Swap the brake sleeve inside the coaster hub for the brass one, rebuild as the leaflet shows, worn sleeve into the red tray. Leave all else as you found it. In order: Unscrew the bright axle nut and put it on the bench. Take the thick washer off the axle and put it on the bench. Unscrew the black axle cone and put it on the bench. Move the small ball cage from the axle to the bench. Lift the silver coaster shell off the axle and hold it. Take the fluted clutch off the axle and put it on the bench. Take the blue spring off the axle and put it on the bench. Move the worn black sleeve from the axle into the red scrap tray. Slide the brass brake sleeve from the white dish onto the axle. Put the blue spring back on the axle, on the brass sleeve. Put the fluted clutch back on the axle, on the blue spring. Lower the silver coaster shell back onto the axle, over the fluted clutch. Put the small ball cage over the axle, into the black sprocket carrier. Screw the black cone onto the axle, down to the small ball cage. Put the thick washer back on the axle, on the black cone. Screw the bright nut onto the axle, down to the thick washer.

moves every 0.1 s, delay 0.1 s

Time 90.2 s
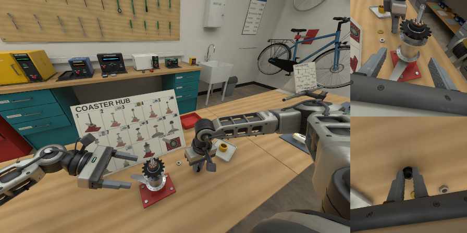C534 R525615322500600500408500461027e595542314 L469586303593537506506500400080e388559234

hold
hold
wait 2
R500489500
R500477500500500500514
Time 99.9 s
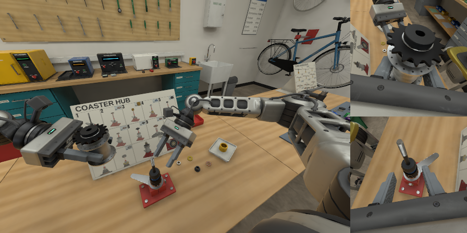C534 R489581307450565443425500566050e586541320 L456558301593537506506500400048e382545229

L500499500
hold
R499501499
R495504494
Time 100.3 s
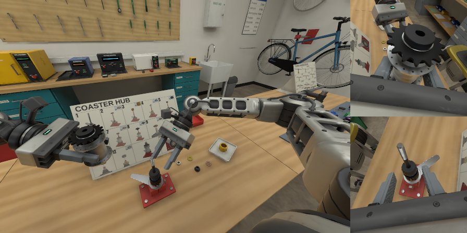C534 R489582307450565443425500566050e586541320 L455558300593537506506500400048e382545229

R491507489
R490509487
R491510489
R494510493
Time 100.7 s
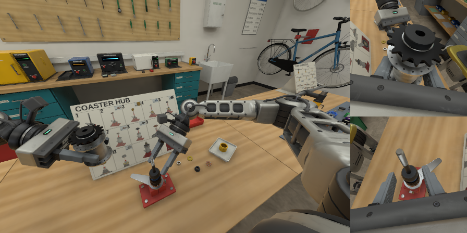C534 R486584303450565443425500566050e584543321 L455558301593537506506500400048e382545229

R497509495
R499506498
hold
R500500500
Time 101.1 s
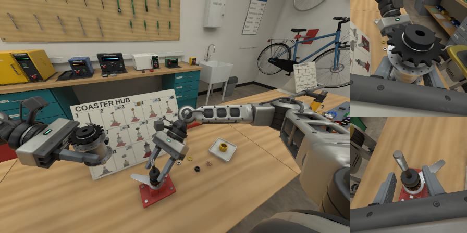C534 R484588301450564443425500566050e582545321 L455558301593537506506500400048e382545229

R500500500500500500468
hold
hold
hold
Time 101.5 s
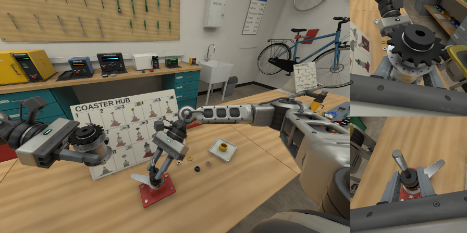C534 R484588301450564443425500566031e582545321 L455558301593537506506500400048e382545229

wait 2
R500490500
R500479500
R500472499
R500470499
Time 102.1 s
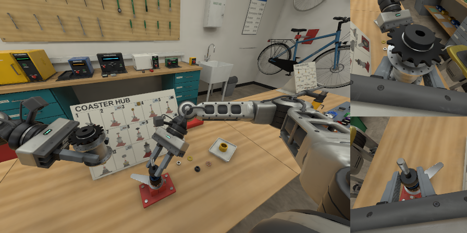C534 R484581301450565443425500566031e583542321 L455558301593537506506500400048e382545229

R500469500e502487501
R500469500e499485502
R500470500
R502471500
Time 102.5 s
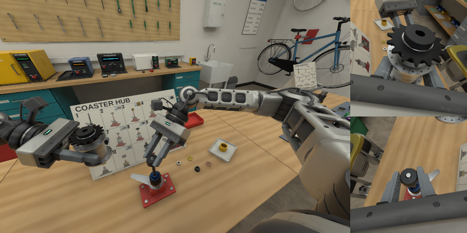C534 R484570301450565443425500566031e583537322 L455558301593537506506500400048e382545229

R511474500
R523482500
R537496501
R546510502
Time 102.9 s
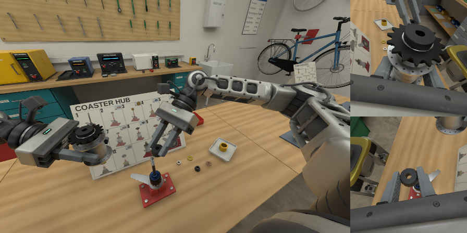C534 R490560301449565443425500566031e587534320 L455558301593537506506500400048e382545229

R545525502
R539537502
R531546501
R526549501
